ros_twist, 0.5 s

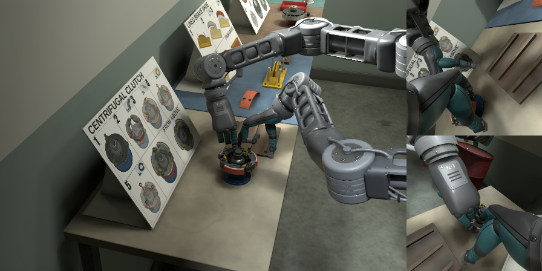R 498 -294 69, -19 -17 -97, -9 98 -15, 54, tips 15 2 126, 15 97 126, 7 44 64, -11 42 58. L 438 -257 62, 14 28 -95, -90 44 0, 55, tips 15 2 124, 12 -93 125, 6 -43 74, -10 -40 66. Base. Camera 656 793 802, -6 -84 -55, -100 7 1

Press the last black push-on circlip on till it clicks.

right_twist: {linear: {x: 0.001, y: -0.001, z: 0.000}, angular: {x: 0.00, y: 0.00, z: 0.00}}
right_gripper: {position: 0.052}
right_thumb: {thumb_x: 0.000, thumb_y: 0.000, thumb_z: 0.000}
right_index: {index_x: 0.000, index_y: 0.000, index_z: 0.000}
right_middle: {middle_x: 0.000, middle_y: 0.000, middle_z: 0.000}
right_ring: {ring_x: 0.000, ring_y: 0.000, ring_z: 0.000}
left_twist: {linear: {x: -0.006, y: -0.008, z: 0.003}, angular: {x: 0.00, y: 0.00, z: 0.00}}
left_gripper: {position: 0.055}
left_thumb: {thumb_x: 0.000, thumb_y: 0.000, thumb_z: 0.000}
left_index: {index_x: 0.007, index_y: -0.009, index_z: 0.000}
left_middle: {middle_x: 0.000, middle_y: 0.000, middle_z: 0.000}
left_ring: {ring_x: 0.000, ring_y: 0.000, ring_z: 0.000}
cmd_vel: {linear: {x: 0.000, y: 0.000}, angular: {z: 0.000}}
